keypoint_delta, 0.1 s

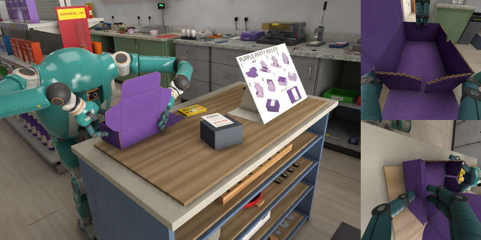R -292 432 925, 42 77 48, 53 -64 56, 22, tips 0 -20 145, 12 19 146, -12 19 146. L -158 467 1060, -62 52 -59, -69 0 72, 126, tips 0 84 140, 12 -84 142, -12 -80 144. Base. Camera 513, -2 41 91, 100 5 0

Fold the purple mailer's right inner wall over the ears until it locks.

R488510487523475526512472514t500502500i500497500m500497500 L500500500500499500500499500t500499500i500500500m500501501 B500500500
